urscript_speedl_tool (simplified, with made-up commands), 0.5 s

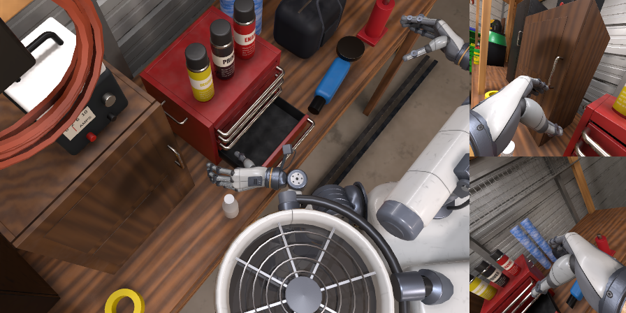R 434 897 684, -94 31 10, 8 -8 99, 96, tips 15 -12 123, 21 106 124, 4 106 125, -13 107 122, -28 104 102. L -64 1100 414, -65 44 62, 76 38 53, 88, tips 15 5 124, 21 -98 125, 4 -98 125, -12 -99 122, -28 -97 106. Camera 1432, -3 93 36, 100 3 0

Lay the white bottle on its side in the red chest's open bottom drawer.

right: speedl(in_tool([0.000, 0.000, 0.000, 0.00, 0.00, 0.00]), a=5)
right: rq_move(0)
right: set_thumb([0.000, 0.000, 0.000])
right: set_index([0.000, 0.000, 0.000])
right: set_middle([0.000, 0.000, 0.000])
right: set_ring([0.000, 0.000, 0.000])
right: set_little([0.000, 0.000, 0.000])
left: speedl(in_tool([-0.220, 0.046, -0.043, 0.03, -0.29, -0.40]), a=5)
left: rq_move(20)
left: set_thumb([0.000, 0.000, 0.000])
left: set_index([0.000, 0.000, 0.000])
left: set_middle([0.000, 0.000, 0.000])
left: set_ring([0.000, 0.000, 0.000])
left: set_little([0.000, 0.000, 0.000])
